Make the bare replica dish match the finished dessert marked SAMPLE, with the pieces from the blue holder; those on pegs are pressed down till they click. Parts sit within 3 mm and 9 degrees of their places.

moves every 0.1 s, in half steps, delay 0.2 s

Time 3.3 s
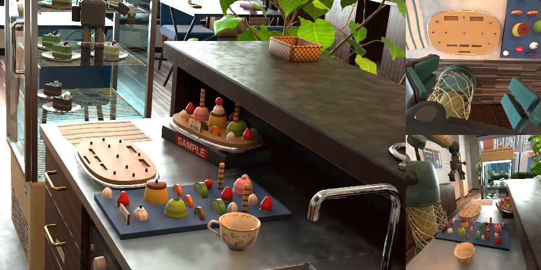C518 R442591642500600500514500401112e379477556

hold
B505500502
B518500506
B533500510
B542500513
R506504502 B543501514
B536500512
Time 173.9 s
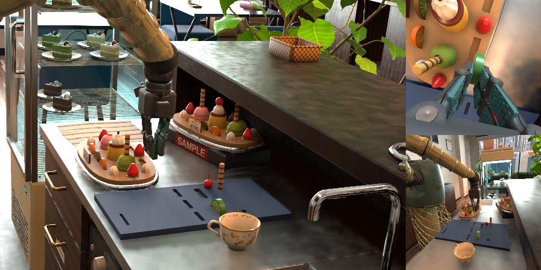C518 R480644647499600502592500540013e444527548

R498514502
hold
hold
hold
R500504500
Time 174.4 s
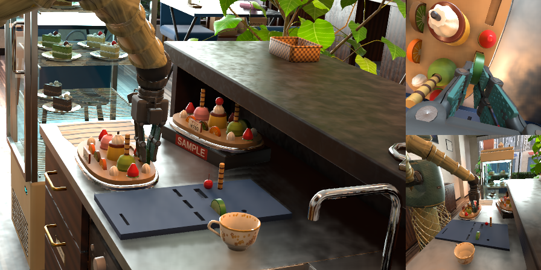C518 R477649650498600503592500540013e446529551

R498508502
R498508502
R498504500
R498502498
hold
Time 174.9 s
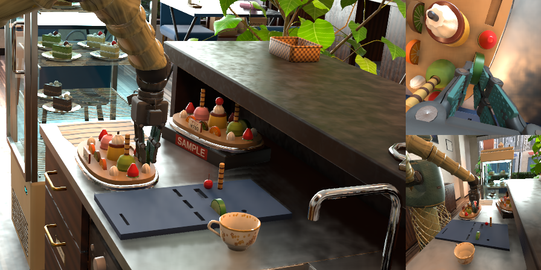C518 R477650650498600503592500540013e446530551

R500502498
R502504498
R500508500496500499500
R501510504492500497500
R501508504494500497500
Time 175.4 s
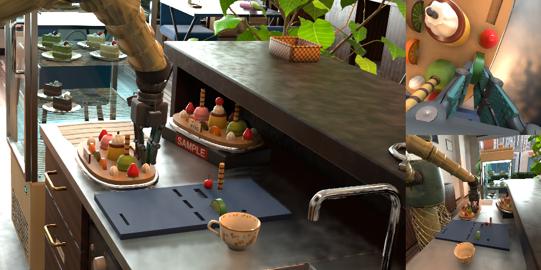C518 R477651650499600503592500540013e446530552

hold
hold
R500502500500500500512
hold
hold
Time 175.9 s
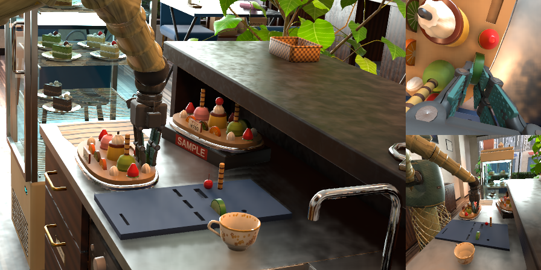C518 R477653650500600500592500540013e447529555

hold
hold
R498498500
R498490500
R500478500
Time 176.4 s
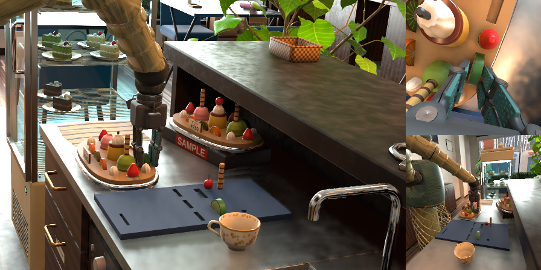C518 R477653650500600500592500540025e447529555

R502468500e490490489
R503460495e488488484
R514460484e487488476
R528466468e485494468
R544480450e486504457
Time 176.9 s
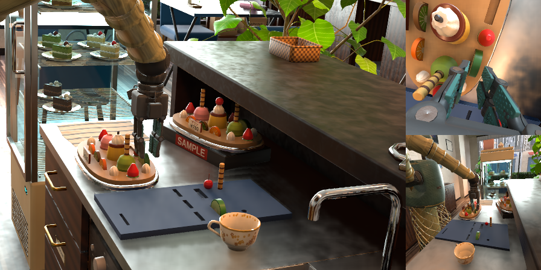C518 R478644648500600500592500540025e444526551

R556490436e487512451
R561494429e489518451
R563500429e490520453
R565504427e492522459
R563506427e493522463
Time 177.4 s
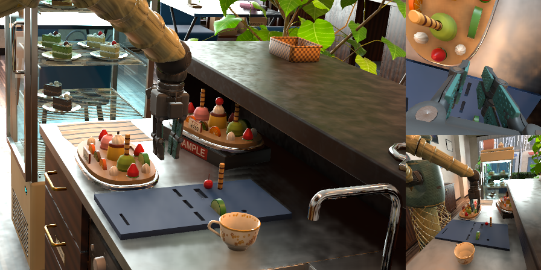C518 R493641631500600500592500540025e440529538

R563508427e493522467
R563508427e496526470
R563508429e496524474
R561512431500498498500e499524478
R554514438e502524484
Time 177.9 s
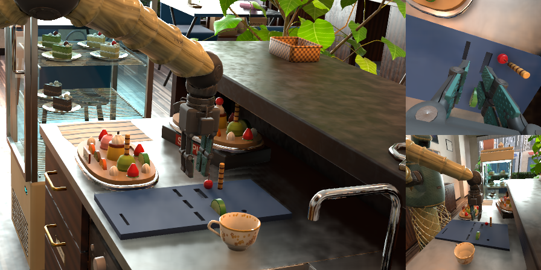C518 R511643610500600500592500540025e439536528

R545514447e503520490
R533514463e503518494
R519516479
R509514491
hold
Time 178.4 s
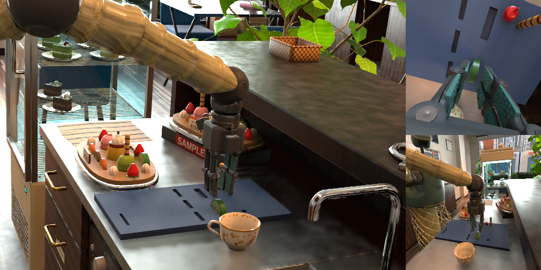C518 R522647598500600500591500540025e439541525

hold
hold
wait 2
R498498502
hold
hold
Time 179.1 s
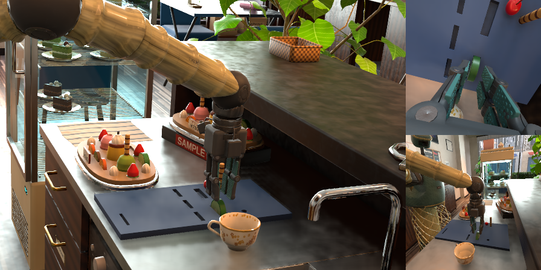C518 R522648597500600500591500540025e439542525

hold
R500514502
R500528502
R500534500
R500530500
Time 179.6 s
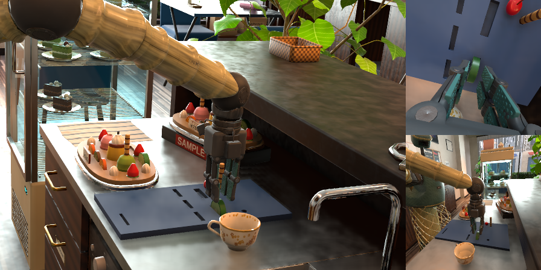C518 R522650598500600500591500540025e440543525

R498520500
R498510502
R498504502
hold
R500500500500500500475
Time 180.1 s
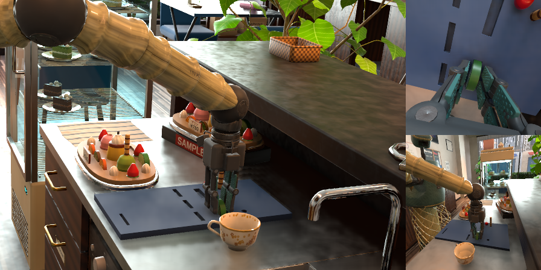C518 R522656597500600500591500541025e441545527

hold
hold
hold
hold
R498498502
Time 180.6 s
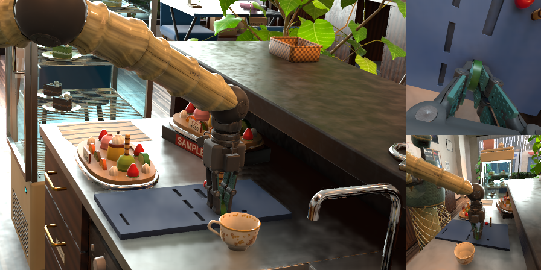C518 R522657597500600500591500541013e441545527

R498494502
R500484502e497498496
R497474505e495494495
R485468520e494484501
R471466538e495476509
R458466560e498472516
R446468578500500502500e501470524
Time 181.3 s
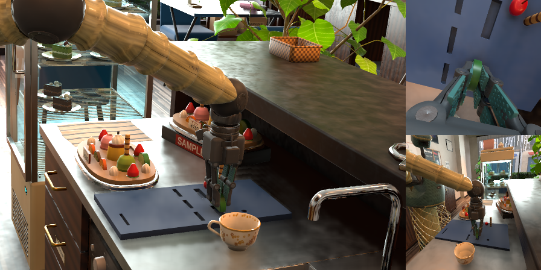C518 R521652599500600500591500541013e440543526

R439470583e504470530
R437474585502500502500e504470532
R439474587e505472536
R439474587e505472540
R439474585502502502500e506472542
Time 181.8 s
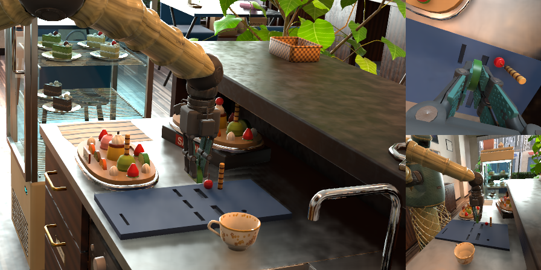C518 R505643622500600500591500540013e441533535

R439474585e506472544
R437474585502500502500e507474548
R437476585e507474552
R439476587502500502500e506474556
R439480585e506478558
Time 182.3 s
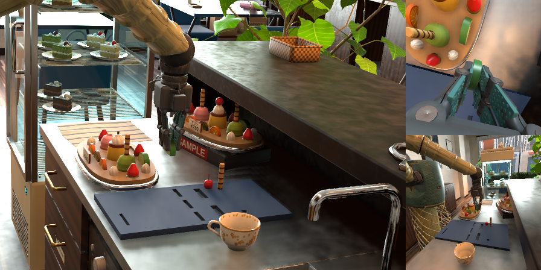C518 R488636646500600502592500540013e443525549

R439490585e508482561
R441502583502500502500e511488565
R447520572e513498563
R459536558e516508556
R471552540e518518544
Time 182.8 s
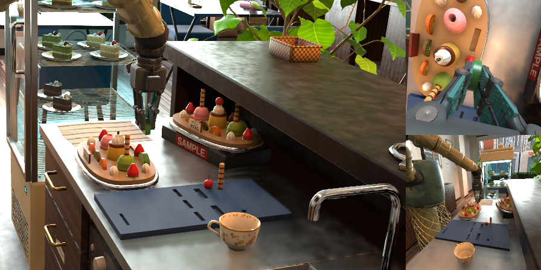C518 R472633667499600502592500540013e444520563

R483558525
R491552511
R496536503
R498518500
R500506500
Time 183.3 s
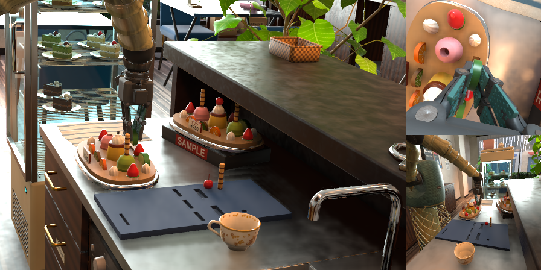C518 R465647677499600503592500540013e449525576

R500500500
hold
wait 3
R500500498
hold
hold
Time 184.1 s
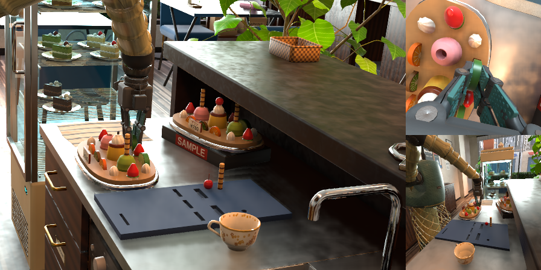C518 R465649677499600503592500540013e449525576

hold
R498504502
R499508504
R498508502
R498504500
R498502498
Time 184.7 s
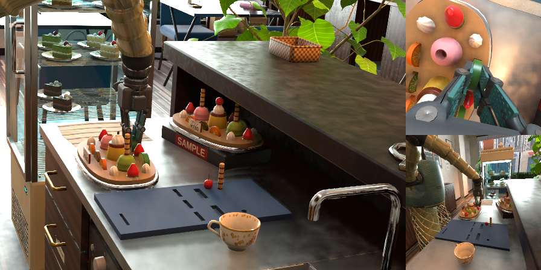C518 R465650677499600503592500540013e449526577

hold
R500502498
R502504498
R500508500496500499500e503504510
R501512504494500497500
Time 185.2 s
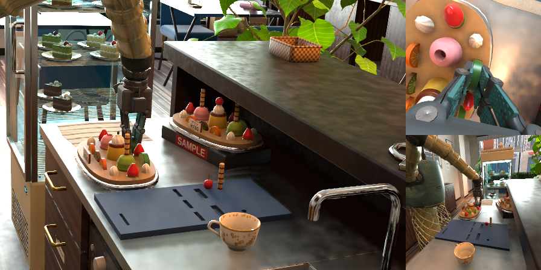C518 R465651677499600503592500540013e450526577

R501510504494500497500
hold
hold
hold
R500502500500500500512
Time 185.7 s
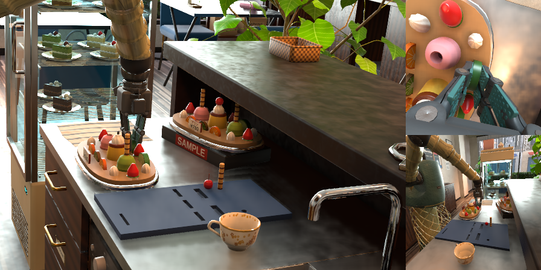C518 R465653677501600499592500540013e450526580

hold
hold
hold
R498498500
hold
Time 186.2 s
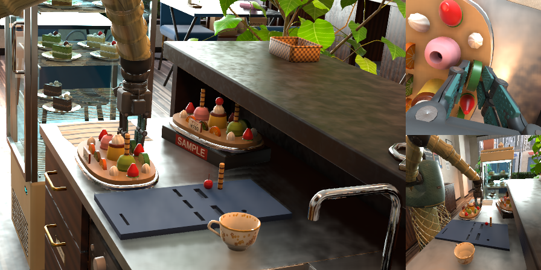C518 R465653677500600500592500540025e450526580

R500490500
R500476500
R500460498
R504448497500502500500e487478480
R517446490500510500500e486482474
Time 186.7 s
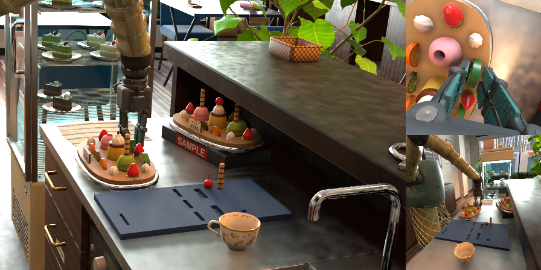C518 R465649677500600500592500540025e449525580

R537454473500518500500
R553464462500526500497
R562476453498532500500
R568484450498536500500e495500466
R570488450500536500500
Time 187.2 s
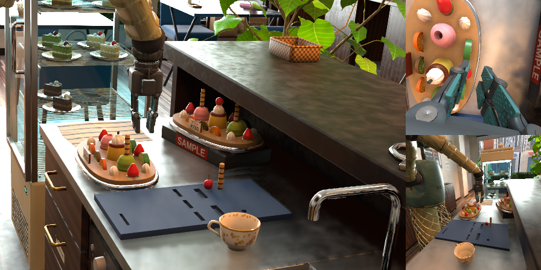C518 R476636669501600499598500521022e445519570

R572494448500536500500
R570496450500536500500
R570498450500536498500e499508478
R570500450500536498500e501512480
R570500448498536500500e502510486
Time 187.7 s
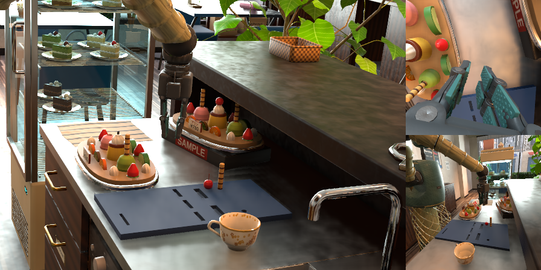C518 R494634656500600500599500489022e444520563

R572500448498536500500e504512487
R570502450500536498500
R570504450500536498500
R566506453500532498500
R561508457500530498500
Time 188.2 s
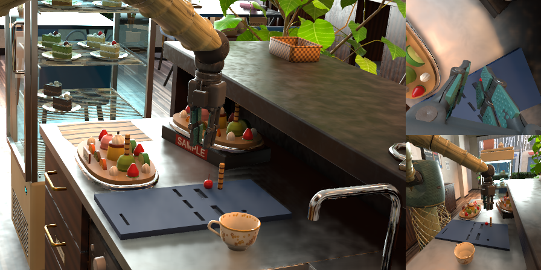C518 R515635640500600500588500453022e445524559

R546512467500524500500e508518499
R528514480498514500500e508518499
R511514490498506498500
R504506497
hold
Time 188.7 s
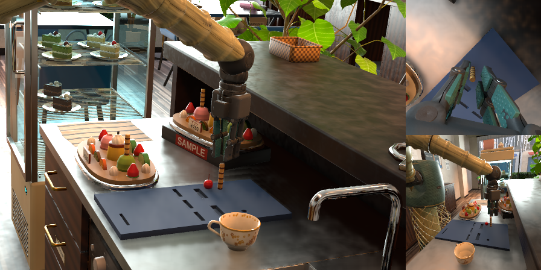C518 R526638632500600499578500438022e447528558

hold
hold
R498520502
R498540502
R500548500
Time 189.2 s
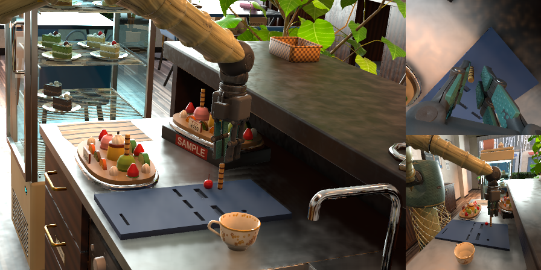C518 R526640632500600499578499438022e448529559

R500544500
R498530500
R500516500
R500506502
hold
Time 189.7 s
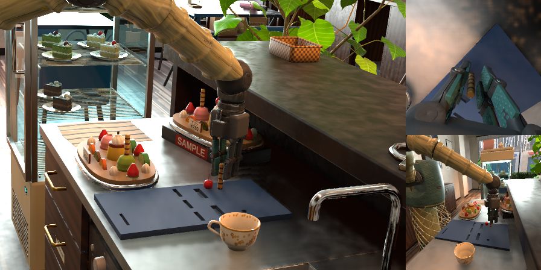C518 R526650632500600499578499438022e450534561

hold
R500498500500500500478
hold
hold
hold
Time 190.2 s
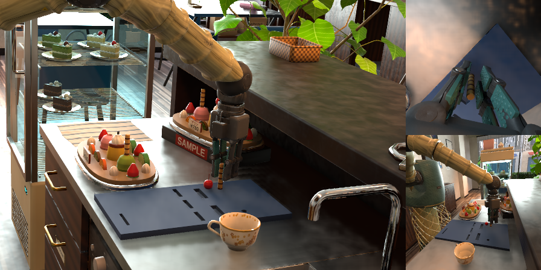C518 R526650632500600499578499438011e450534561

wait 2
R498496500
R498482500e497498490
R498466502
R493444505
R482426513
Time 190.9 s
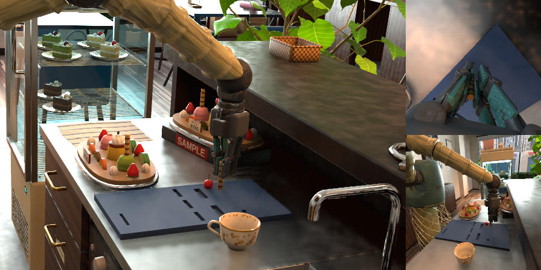C518 R526648632500600499578499438010e450533560

R465430523
R450444533e477460497
R433466543
R420482551
R411490559
